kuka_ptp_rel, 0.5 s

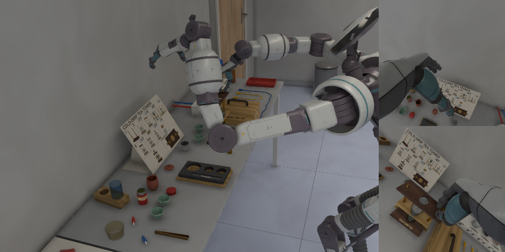R joints 123 27 -88 87 76 -61 29, 851 54 282, 0 0 -100, 82 57 0, 9, tips 27 44 151, 33 68 152, 9 80 155. L joints 98 52 -11 101 41 -109 77, 754 507 603, 54 -34 -77, -53 -85 0, 119, tips 21 14 152, 30 -130 154, 6 -130 154. Torso joints 407. Base. Camera -613 1602 1189, 67 -58 -47, -68 -72 -8

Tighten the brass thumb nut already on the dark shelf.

R: PTP_REL {A1 -1.52, A2 0.08, A3 2.50, A4 -3.65, A5 10.45, A6 1.96, A7 -21.55}
R: GRIP(35.3)
R: SET_thumb({thumb_x -3.8, thumb_y -15.0, thumb_z 2.4})
R: SET_index({index_x 1.4, index_y 18.8, index_z 2.7})
R: SET_middle({middle_x 0.0, middle_y 6.0, middle_z -0.9})
L: PTP_REL {A1 0.19, A2 0.03, A3 0.05, A4 -0.06, A5 0.06, A6 -0.07, A7 -0.06}
SET_torso({t1 -1.2})
